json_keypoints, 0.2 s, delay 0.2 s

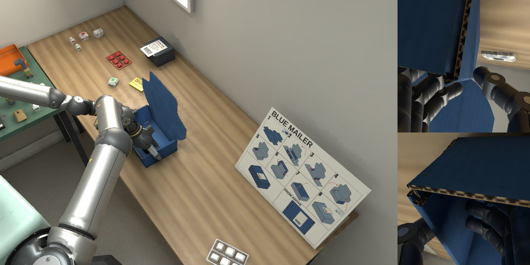R 599 2 35, 19 -42 -89, 33 88 -35, 5, tips 0 -14 144, 23 9 142, 0 8 145, -23 7 144. L 667 211 74, 71 -43 -55, 45 89 -12, 13, tips 0 20 145, 23 -20 147, 0 -11 147, -23 -7 147. Base. Camera 113 -603 1200, 47 37 -80, 63 -78 0
{"right": {"points": [576.0, 52.2, 141.1, 594.5, -9.1, 38.8, 602.6, 12.5, 30.3], "thumb": [0.0, -13.9, 144.5], "index": [23.0, 8.8, 142.4], "middle": [0.0, 8.4, 144.6], "ring": [-23.0, 7.2, 143.6]}, "left": {"points": [581.1, 263.6, 139.3, 674.3, 226.2, 71.5, 659.4, 196.6, 75.5], "thumb": [0.0, 19.8, 145.1], "index": [23.0, -19.9, 146.8], "middle": [0.0, -11.3, 146.9], "ring": [-23.0, -6.9, 146.5]}, "base": [0.0, 0.0, 0.000]}

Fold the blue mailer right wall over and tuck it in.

{"right": {"points": [574.7, 51.5, 135.6, 593.3, -9.4, 33.5, 600.0, 8.0, 26.2], "thumb": [0.0, 17.1, 123.5], "index": [23.0, -4.2, 137.5], "middle": [0.0, 4.4, 144.6], "ring": [-23.0, -2.3, 140.3]}, "left": {"points": [581.8, 263.9, 138.2, 672.1, 220.8, 71.2, 663.2, 203.0, 73.6], "thumb": [0.0, -13.6, 126.9], "index": [23.0, -0.9, 139.4], "middle": [0.0, 9.9, 137.6], "ring": [-23.0, 8.6, 138.5]}, "base": [0.0, -0.1, 0.000]}
